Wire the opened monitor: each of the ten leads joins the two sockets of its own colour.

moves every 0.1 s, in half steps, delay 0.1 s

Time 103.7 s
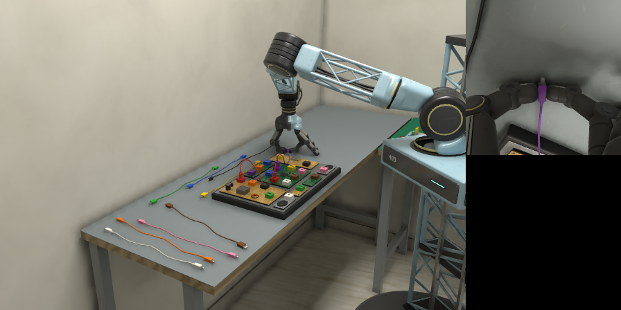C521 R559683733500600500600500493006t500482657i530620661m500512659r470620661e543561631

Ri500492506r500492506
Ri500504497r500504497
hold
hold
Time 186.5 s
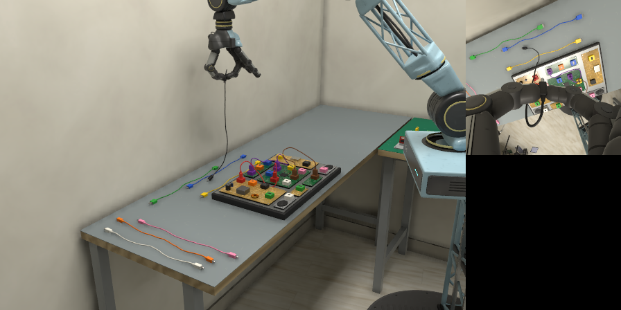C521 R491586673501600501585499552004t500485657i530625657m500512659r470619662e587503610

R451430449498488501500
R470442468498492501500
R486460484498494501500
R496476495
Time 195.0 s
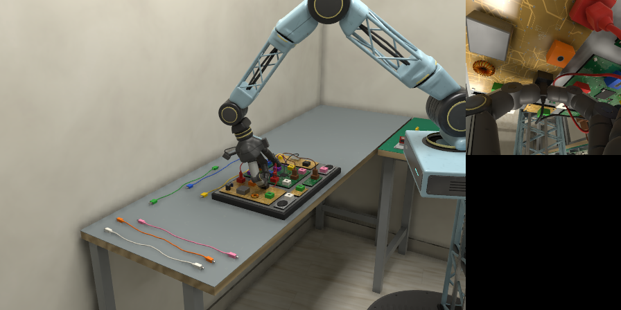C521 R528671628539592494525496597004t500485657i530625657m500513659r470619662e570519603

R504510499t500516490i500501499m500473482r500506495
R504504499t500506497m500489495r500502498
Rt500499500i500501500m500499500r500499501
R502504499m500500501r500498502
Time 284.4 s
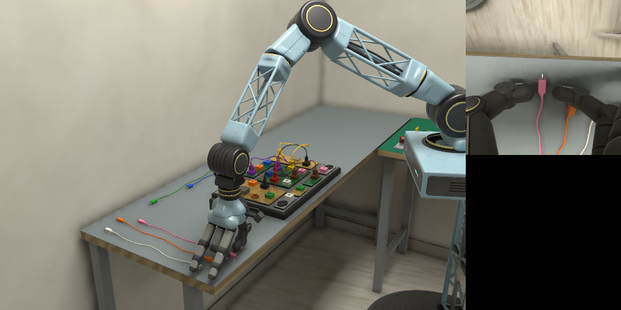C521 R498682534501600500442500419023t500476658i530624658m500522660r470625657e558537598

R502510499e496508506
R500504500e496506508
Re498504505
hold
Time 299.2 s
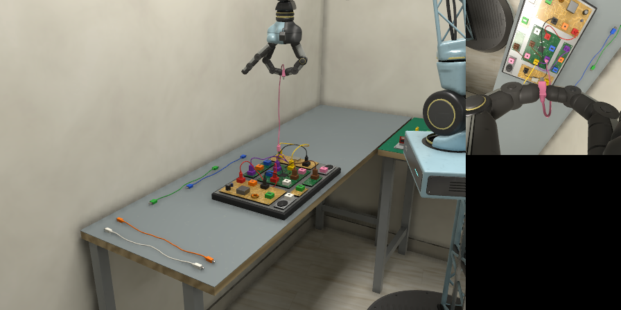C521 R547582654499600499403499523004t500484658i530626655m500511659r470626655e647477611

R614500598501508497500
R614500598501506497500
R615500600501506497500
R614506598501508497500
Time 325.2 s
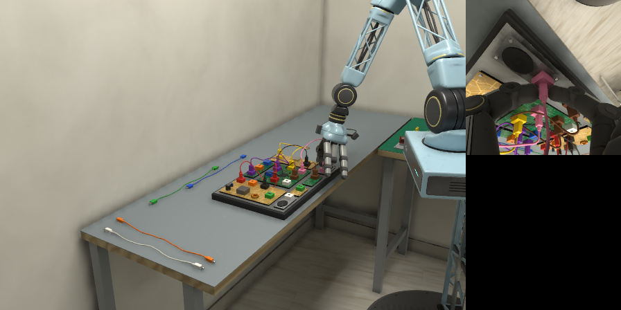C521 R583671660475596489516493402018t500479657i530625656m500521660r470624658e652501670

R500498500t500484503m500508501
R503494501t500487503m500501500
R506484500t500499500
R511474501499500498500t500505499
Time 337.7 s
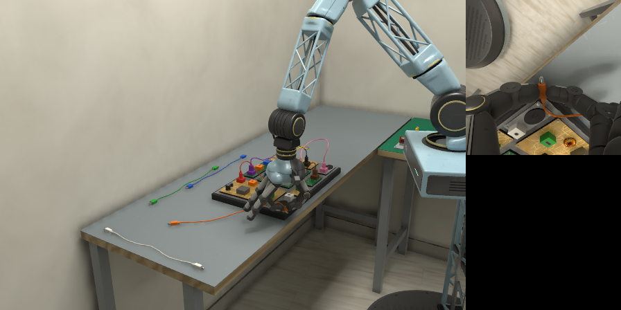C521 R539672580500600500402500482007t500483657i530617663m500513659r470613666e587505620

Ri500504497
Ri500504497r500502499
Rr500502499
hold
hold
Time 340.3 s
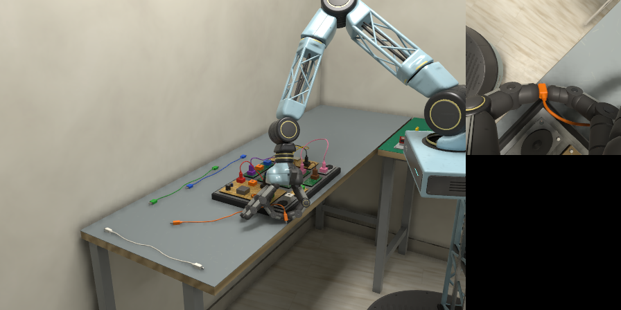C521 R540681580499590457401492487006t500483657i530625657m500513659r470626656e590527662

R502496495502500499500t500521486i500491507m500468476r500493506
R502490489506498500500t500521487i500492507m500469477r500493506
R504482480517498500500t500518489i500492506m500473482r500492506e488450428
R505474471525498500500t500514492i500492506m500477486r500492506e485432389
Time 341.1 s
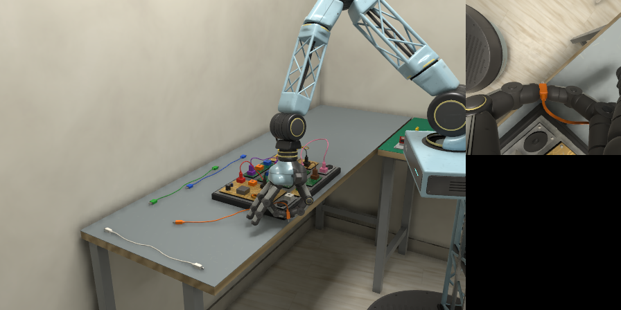C521 R541675573500599484401497483004t500485657i530606671m500512659r470608669e587509630

R502482482527500499500t500520487i500493504m500469478r500492505e498470401
R502486487523500499500t500522485i500496502m500466475r500492505e500478420
R499492492515500499500r500493503e501490453
Ri500498500m500466474r500496502e500496481
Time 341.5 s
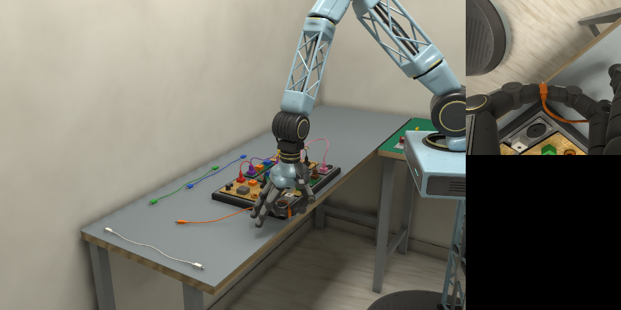C521 R542672571500600499401500483004t500485657i530599675m500512659r470600674e587505616

Rt500521486i500498501m500468476r500497501
Rt500518489i500495502m500472481r500494502
Rt500517490i500510494m500474483r500510494
Ri500521487r500521487
hold
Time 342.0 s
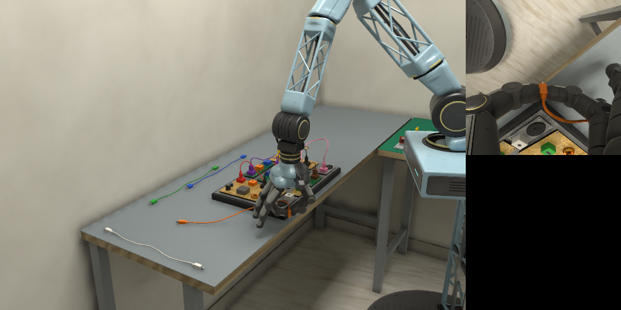C521 R542672571500600500401500483004t500485658i530597675m500512659r470595676e587504613

Ri500519486r500518487
Ri500512490r500512491
hold
Rr500506496
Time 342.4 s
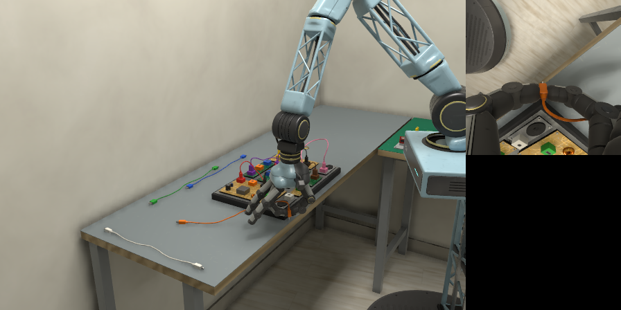C521 R542672571500600500401500483004t500485658i530623658m500512659r470621659e587504613

Rr500504497
hold
hold
R498490511500494500500
R491478524501488502500
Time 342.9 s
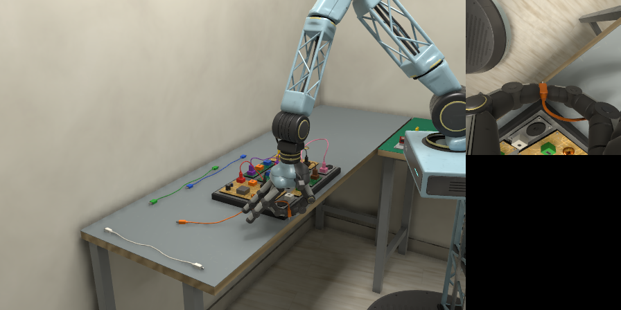C521 R542672571500600500402500482004t500485658i530625656m500512659r470627655e587504613

R484458546503478501500
R479440562503468503500
R474430577503462503500
R471428582505458502500
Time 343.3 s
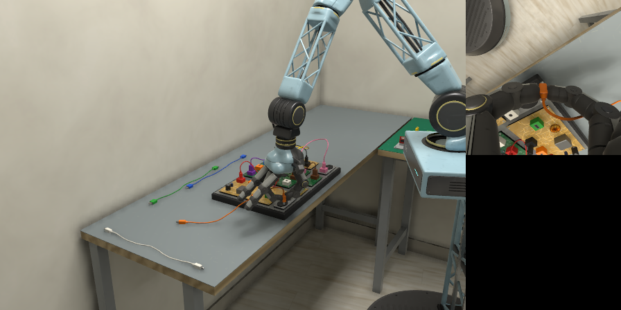C521 R538662581498600501407498464004t500485658i530626656m500512659r470627655e594501621

R470432584505456502500e558484565
R467436588504454505500e558490565
R467440594504454505500e555494561
R465446595504452505500e551500561
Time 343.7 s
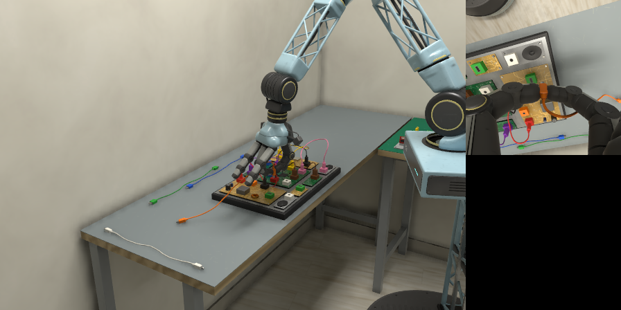C521 R531647600494600503424497435004t500485658i530626656m500512659r470627655e606497634

R466450596504450505500e548506566
R466458603502448506500e544516574
R462466606502448506500e539526582
R466492596502452506500
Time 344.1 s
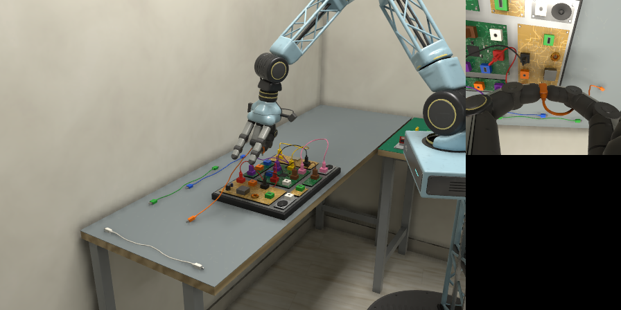C521 R523637620489599501453496412004t500485658i530626656m500512659r470627655e617498649

R470526580502460506500
R480566551501474504500
R489598525501486504500
R496604508e451546523
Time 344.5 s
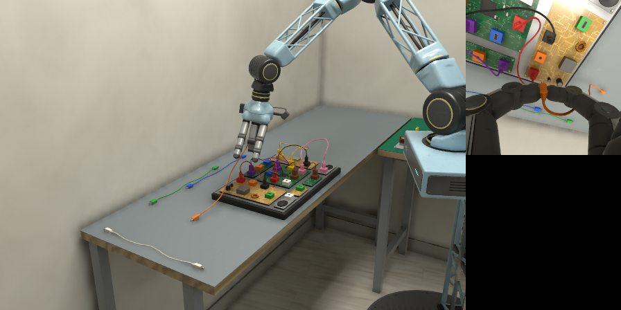C521 R517645635486599498477495403004t500485658i530626656m500512659r470627655e618508664

R500590500
R502564499
R501540497500500500500
R501518497
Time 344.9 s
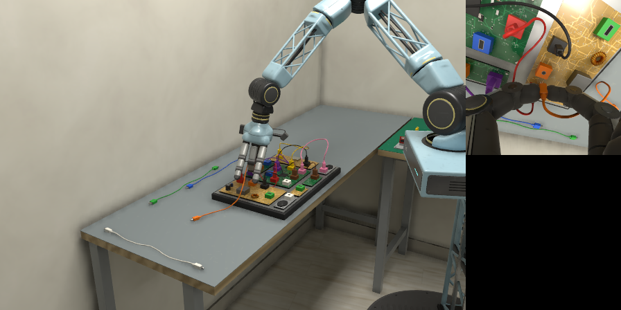C521 R517663635486599498478495403004t500485658i530626656m500512659r470627655e608517668

hold
hold
hold
R499506503498500501500
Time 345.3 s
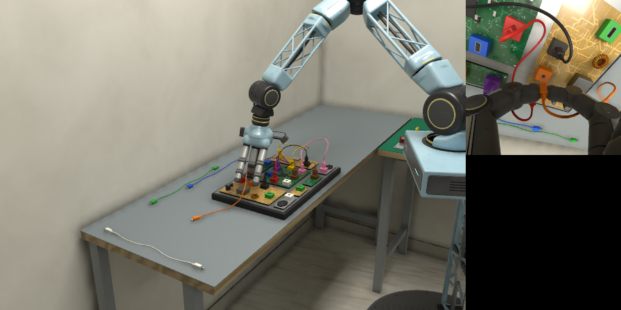C521 R517664635486599498478495403004t500485658i530626656m500512659r470627655e607517668

R497514503
R498522505496502501500
R499524504
R501520504
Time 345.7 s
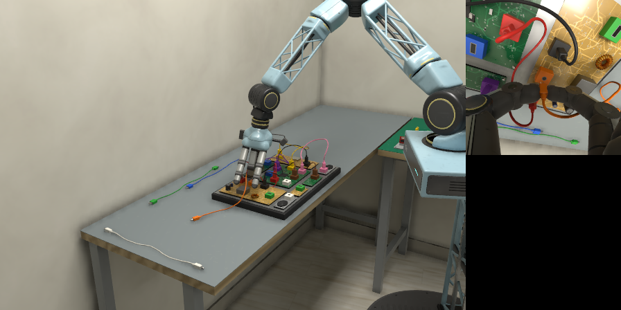C521 R517668636485599496477493403004t500485658i530626656m500512659r470627655e606520670

R500514500
hold
hold
R499502498
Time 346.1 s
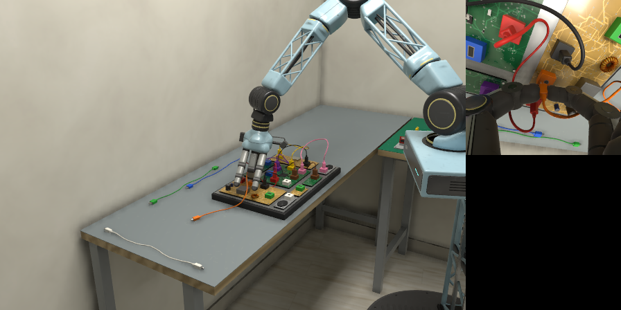C521 R517669636485599496477493403004t500485657i530626656m500512659r470627655e605520670

R499498496
R497498492
R499498490
R499502492
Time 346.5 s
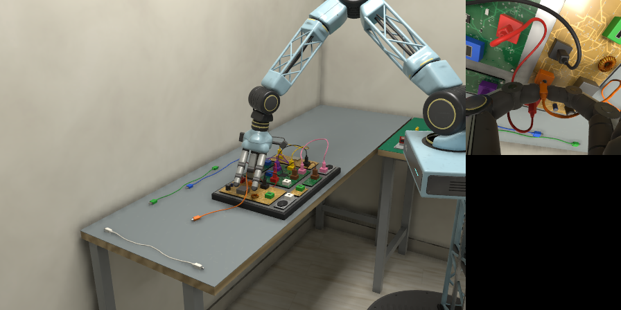C521 R516669635485599496477493403004t500485658i530626656m500512659r470627655e605520669

R499506496
R500514500
R500518500
R500524500
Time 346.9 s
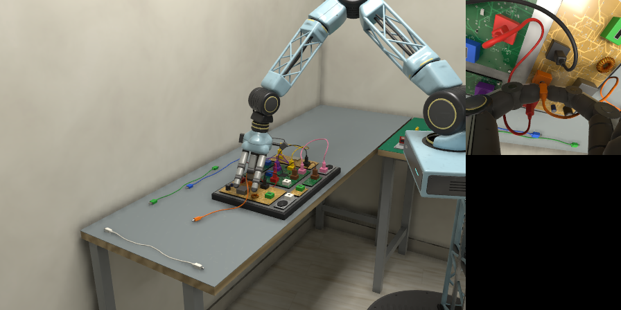C521 R516670635485599496477493403004t500485657i530626656m500512659r470627655e603521669

R497522499
R499518498
R499514498498500501500
hold
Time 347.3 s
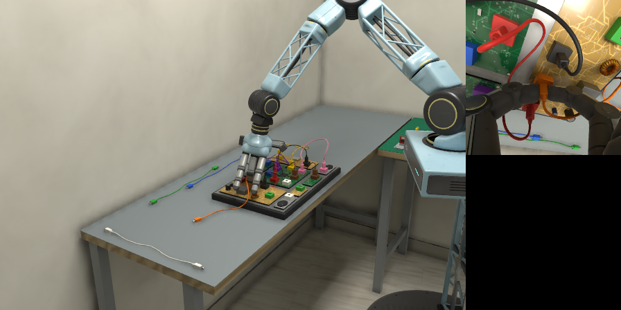C521 R516671635485599496477493403004t500485657i530626656m500513659r470627655e603521669

hold
R499508498t500496501i500499501m500505501r500498502
R499504498t500491501m500510501
R499502498t500486502m500515501
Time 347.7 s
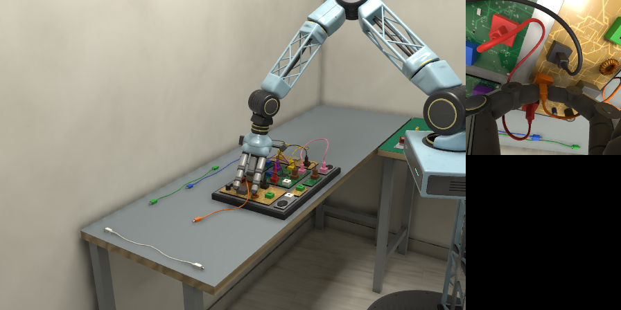C521 R516671635485599496477492403010t500482657i530625656m500515659r470625656e603522669

Rt500483501m500516501
R502498499t500484501m500508500
R503494501t500492500m500502500e506500504
R504484501t500501500e511494502
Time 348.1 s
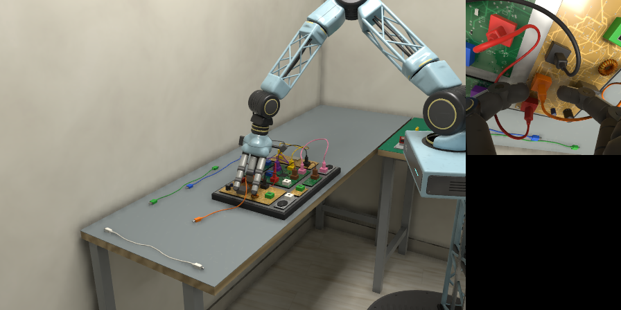C521 R516671634485599495477492403038t500467658i530625657m500529660r470625657e603522669

R508474499e516486499
R511458496501500496500t500504500m500499500e523478494
R515446495502500493500e526474491
R517440494503502490500e528472490
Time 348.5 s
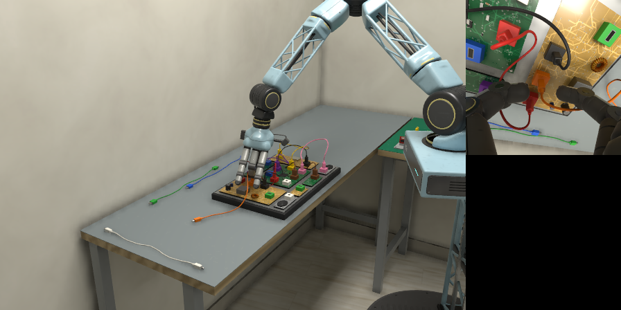C521 R518664634486599496477493403034t500470658i530625657m500527660r470625657e606519669

R520444495501502491500
R513458495502500493500
R508474497501500496500
R501488497
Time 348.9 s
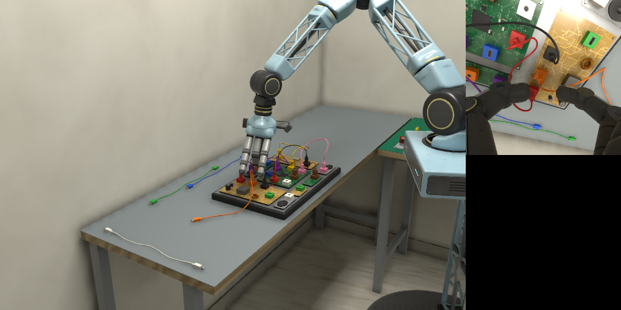C521 R522654633491600498476496403033t500470658i530625657m500527660r470625657e613512666

R501496502499500498500
hold
hold
R499486498m500499500
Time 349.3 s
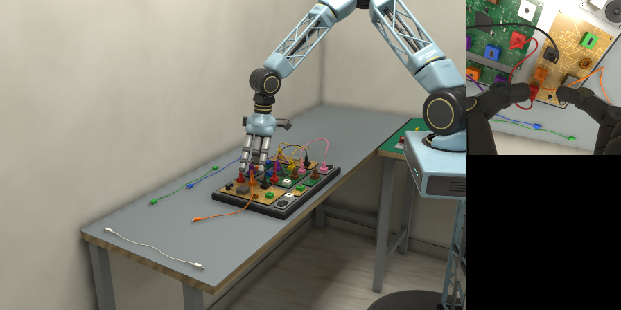C521 R522653633492600497476496403033t500470658i530625657m500527660r470625657e613513667

R499468498t500504500m500495500
R499442498500504500500
R496426495502508499500t500504500
R484424484502522499500t500502499i500499501m500496499
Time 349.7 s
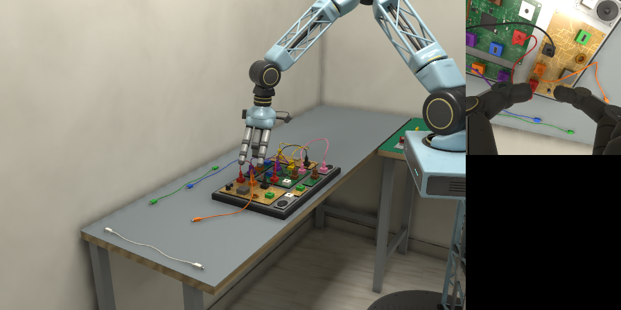C521 R522644633492600498474496403026t500473658i530625657m500523660r470625657e616509665

R472438474499540498500t500508496i500494505m500486493r500497503e495474460
R456468464499556498500t500501500i500501500m500500501r500500499
R450496458499568496500t500500501m500503502r500500499
R445516451499572496500r500502498
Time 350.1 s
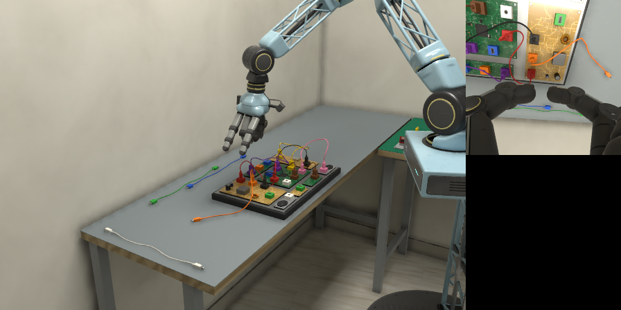C521 R515634627493600501445496417016t500477656i530622659m500517658r470623659e615503656

R446528453499572498500
R448536454500572500500e429520453
R445544451500574500500m500501500
R443550450497578499500
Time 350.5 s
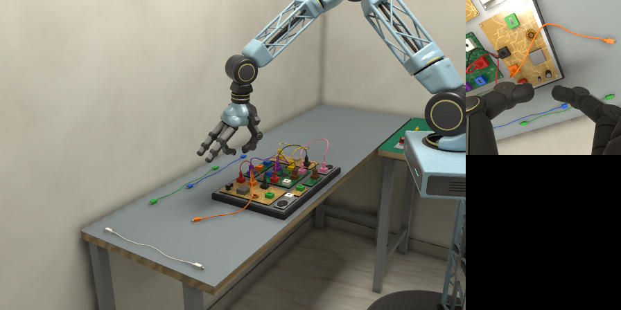C521 R504640617496600503410498457022t500476658i530625657m500522660r470625657e600506644

R440556449497582499500
R439560447498584501500
R439562445498584501500e425546443
R439562445496584501500e429550446
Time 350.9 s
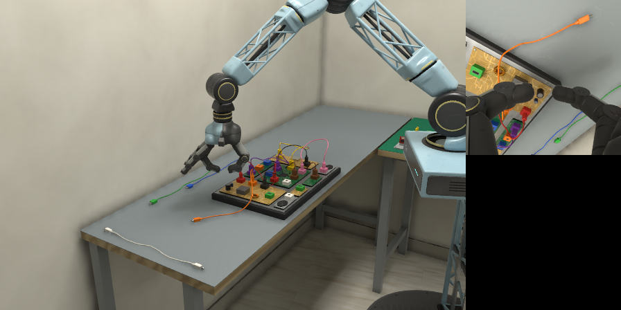C521 R491652606500600503401499517023t500475658i530625657m500522660r470625657e583514632

R437562447497586503500e434552442
R439562447499586503500e439552439
R441562446499582503500
R445560451497576503500
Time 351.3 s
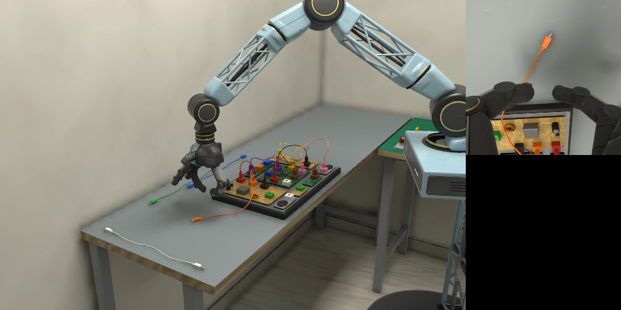C521 R478666594502600501431500572023t500475658i530625657m500522660r470625657e568525620

R455554461497562503500
R467544473499544504500
R482532485501524504500
R494520494501510502500
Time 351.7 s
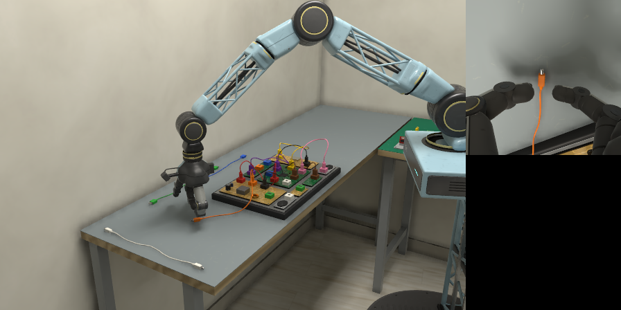C521 R469676586501600500465500594023t500475658i530625657m500522660r470625657e559536609

hold
hold
R500498500
hold
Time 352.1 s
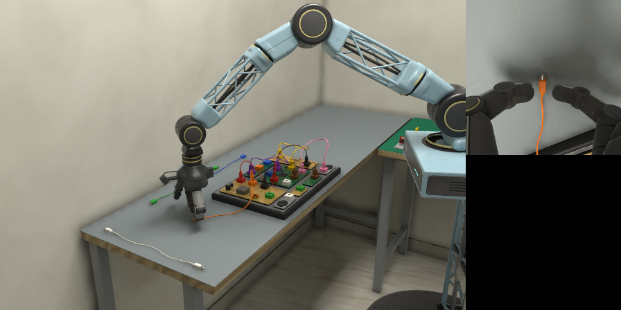C521 R469678586500600500467500595023t500475658i530625657m500522660r470625657e558537607

R502502499
R504508501
R507516502498498501500
R508524504498496501500
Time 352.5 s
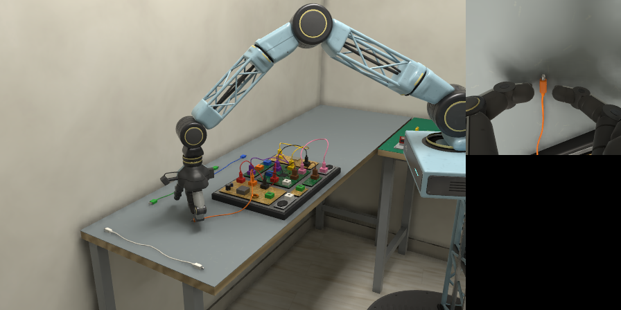C521 R470679586500600500467500594023t500475658i530625657m500522660r470625657e558538607

R508524504500496500500
R504518501
R502510499
hold
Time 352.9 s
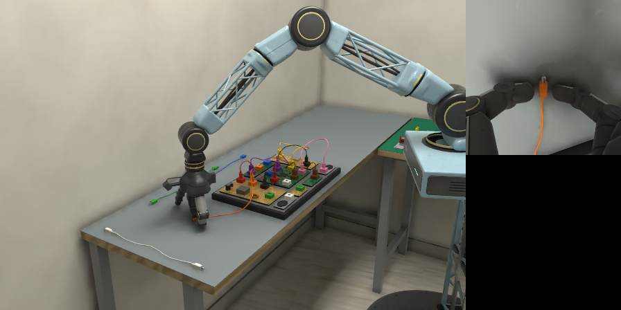C521 R471684586500600500465500594023t500475658i530625657m500522660r470625657e557539608

hold
R500502500
R500504500
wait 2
Rt500504500m500497500
Rt500505500m500495500
R500502500
Rt500504500m500495500
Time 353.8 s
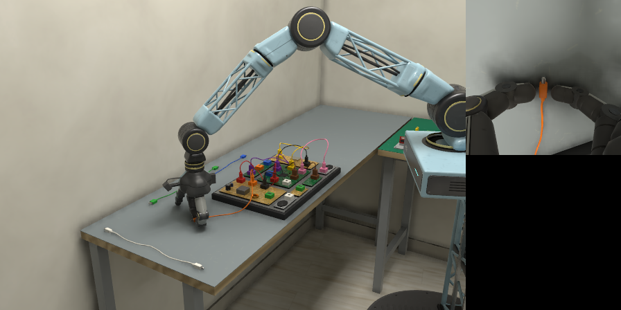C521 R471684586500600500465500594018t500478658i530625657m500519660r470625657e557540608

Rt500503500m500495500
Rt500503500
Rt500503500m500495500
Rt500504500m500495500
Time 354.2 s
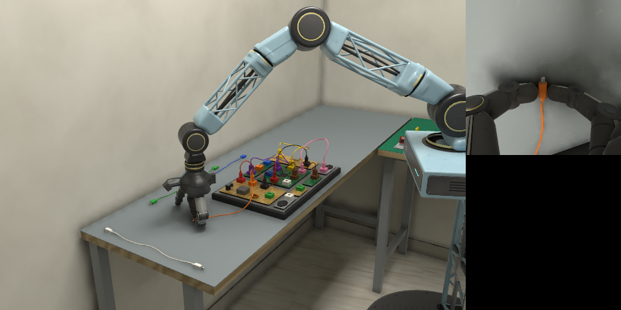C521 R471684586500600500465500594009t500481658i530625657m500514660r470625657e557540608

R501500502t500501500m500500501
R501502502t500501499i500498501m500498499r500498501
Rt500502498i500493506m500495497r500493506
Ri500493506r500493506
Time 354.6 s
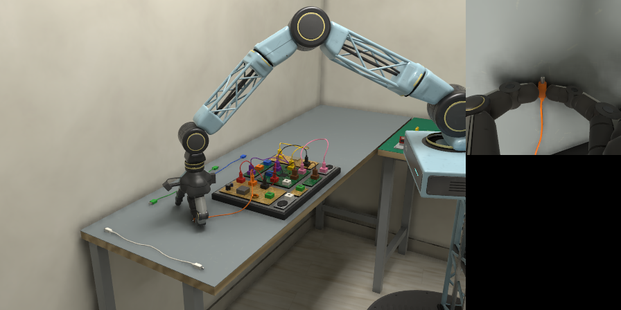C521 R471684586500600500465500594008t500482658i530622658m500513660r470622659e557540608

Rt500504498i500492506m500494497r500492506
Ri500492506m500495498r500492506
Ri500492506r500492506
Rt500503499i500492506r500492506
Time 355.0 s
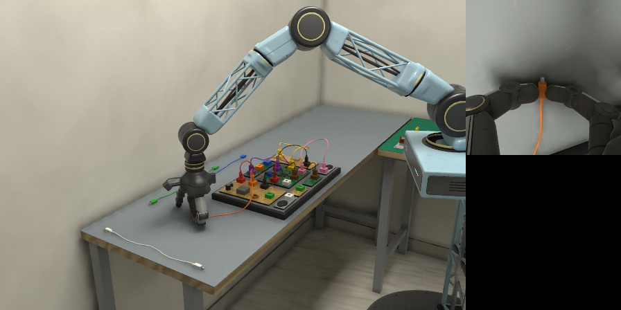C521 R470684587500600501465499594006t500482657i530617663m500512660r470618662e557539607

R501502497
Ri500504497r500504497
Ri500504497r500504497
Ri500504497r500504497
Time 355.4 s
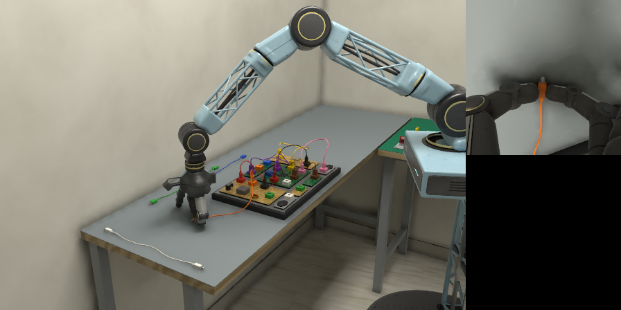C521 R471684586500600501465499594006t500482657i530618662m500512660r470619662e557539607

Ri500504497r500504497
Ri500504497r500504497
Rr500502498
hold
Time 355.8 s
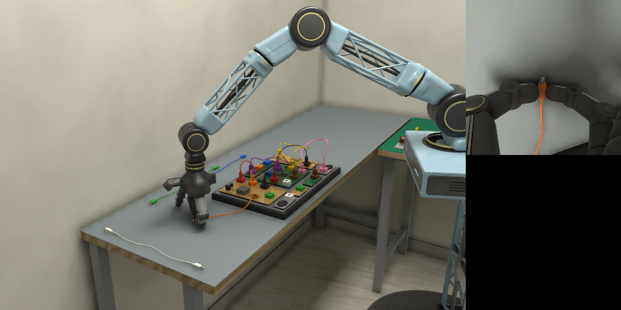C521 R471684586500600500465500594006t500483657i530623658m500512660r470623658e557540608

hold
hold
hold
R500494500i500503497r500507493
R501486504
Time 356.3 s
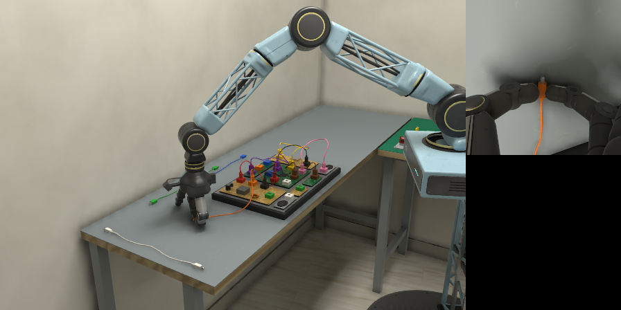C521 R471684587500600500465500594006t500482657i530623658m500512660r470620661e557540608

R504468518500502500500
R507454538500506500500i500503497r500507493
R511446570500510500500r500507493
R517452598500512500500
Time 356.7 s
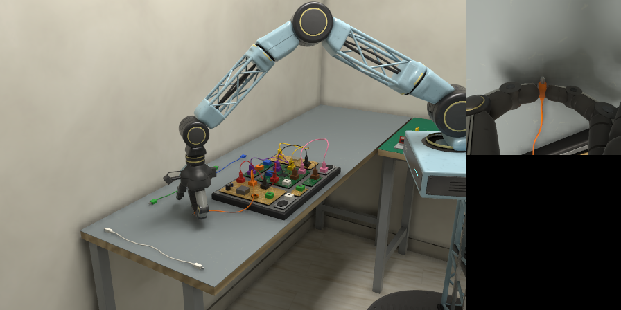C521 R472677592500600500468500595006t500482657i530624658m500512660r470623659e561533611

R521464616500516500500e532472561
R522480619500516500500
R521496603499514498500
R517508574499510498500
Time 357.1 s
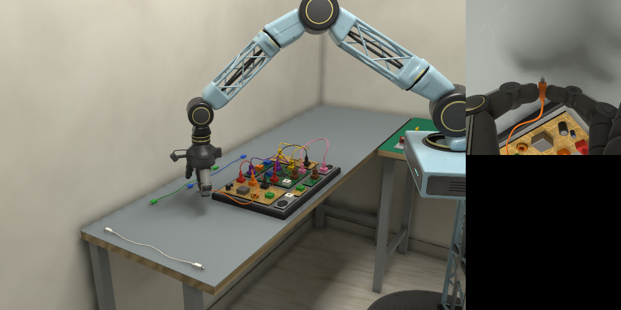C521 R475670613499600500477500597006t500482657i530624658m500512660r470624657e566529621

R510514541500506500500
R507514519
R502508506
hold
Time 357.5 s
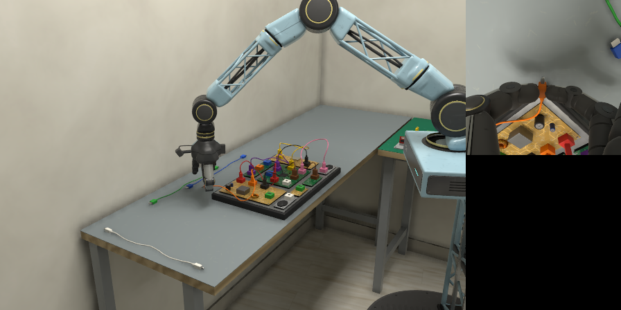C521 R478673624500600500482500598006t500482657i530624658m500512660r470625657e567529626

hold
hold
R502504499
R502508499
R502514499501500502500
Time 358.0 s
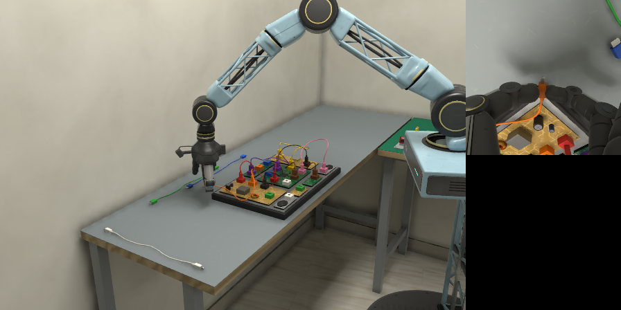C521 R478673624500600500482500598006t500482657i530624658m500512660r470625657e567530626

R502518499502502506500
R502522499500502513500
R503522501501500523500
R503518503503500533500
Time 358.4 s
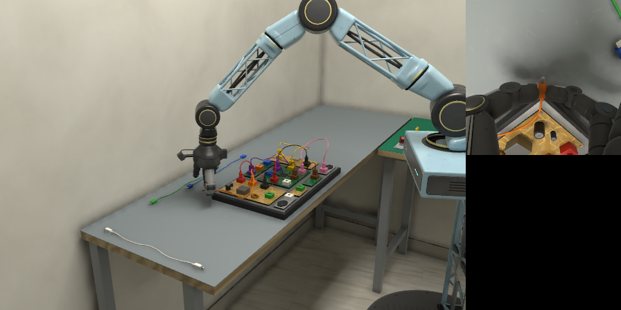C521 R478678624493600500483499599006t500482657i530624658m500512660r470625657e568529626

R504514499501502540500
R504512499501502540500
R503512501500502536500
R502508499501502527500
